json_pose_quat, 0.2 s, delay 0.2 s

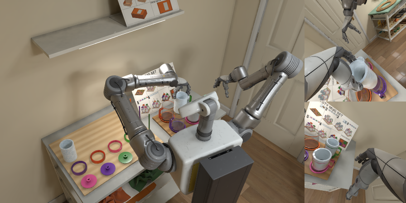R 489 -465 269, 0 0 -100, 100 0 0, 104, tips 9 -10 133, 25 112 135, 7 113 135, -11 113 131. L 518 -171 308, 0 0 -100, -9 100 0, 75, tips 11 -6 134, 26 -97 136, 7 -97 135, -11 -47 60. Base. Camera -547 536 1320, 69 -33 -64, -42 -91 1
{"right": {"position": [0.489, -0.465, 0.269], "rotation": [0.002, -0.707, -0.707, 0.000], "gripper": 0.104, "thumb": [0.009, -0.010, 0.133], "index": [0.025, 0.112, 0.135], "middle": [0.007, 0.113, 0.135], "ring": [-0.011, 0.113, 0.131]}, "left": {"position": [0.518, -0.171, 0.308], "rotation": [0.001, 0.046, -0.999, 0.001], "gripper": 0.075, "thumb": [0.011, -0.006, 0.134], "index": [0.026, -0.097, 0.136], "middle": [0.007, -0.097, 0.135], "ring": [-0.011, -0.047, 0.060]}, "base": [0.000, 0.000, 0.000]}

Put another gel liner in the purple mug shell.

{"left": {"position": [0.519, -0.169, 0.273], "rotation": [0.006, 0.046, -0.999, 0.001], "gripper": 0.061, "thumb": [0.011, -0.034, 0.132], "index": [0.024, -0.084, 0.136], "middle": [0.007, -0.084, 0.133], "ring": [-0.011, -0.046, 0.060]}}
